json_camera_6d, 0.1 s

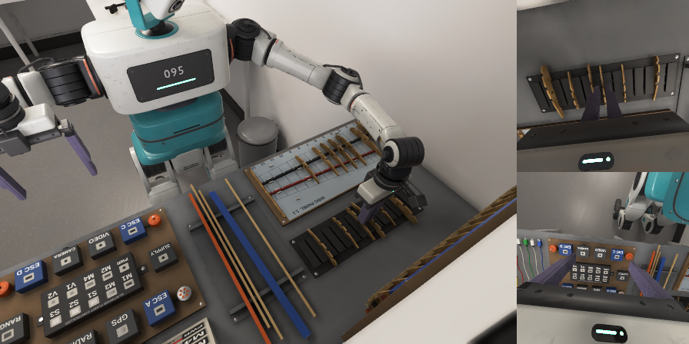R -428 17 608, -1 64 77, 88 -36 30, 128. L 295 124 785, -1 64 77, -86 38 -33, 13. Base. Camera 1535, 1 -64 -77
{"right": {"position": [-0.428, 0.017, 0.608], "rotation": [-0.470, -0.683, 0.560, 0.883, -0.358, 0.304], "gripper": 0.128}, "left": {"position": [0.295, 0.124, 0.785], "rotation": [0.504, 0.669, -0.546, -0.864, 0.384, -0.327], "gripper": 0.013}, "base": [0.000, 0.000, 0.000]}

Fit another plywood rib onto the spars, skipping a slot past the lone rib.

{"right": {"position": [-0.428, 0.017, 0.608], "rotation": [-0.469, -0.683, 0.560, 0.883, -0.358, 0.304], "gripper": 0.128}, "left": {"position": [0.295, 0.131, 0.792], "rotation": [0.505, 0.667, -0.548, -0.863, 0.385, -0.327], "gripper": 0.013}, "base": [0.000, 0.000, 0.000]}
